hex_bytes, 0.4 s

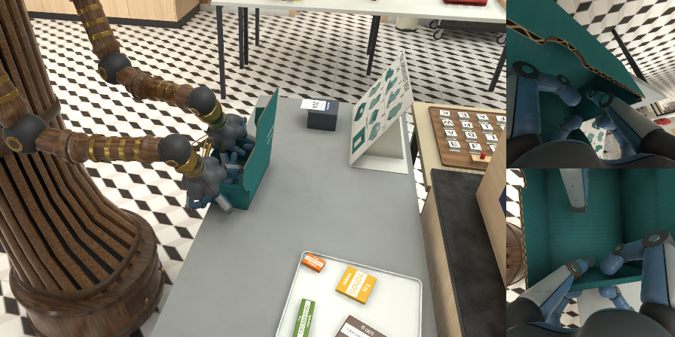R -94 819 946, 35 86 38, 50 17 -85, 15, tips 0 -1 179, 34 0 132, 0 34 132, -34 0 132. L -39 792 1138, 38 86 33, -88 23 41, 15, tips 0 0 178, 34 0 132, 0 -35 132, -35 0 132. Base. Camera 841, 0 60 80, 100 0 0

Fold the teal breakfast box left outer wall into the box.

7E78197E3800800800DB58008008008008008008008008008008008007A881F86E7F275E841EAF800800800800800800800800800800800800800800800
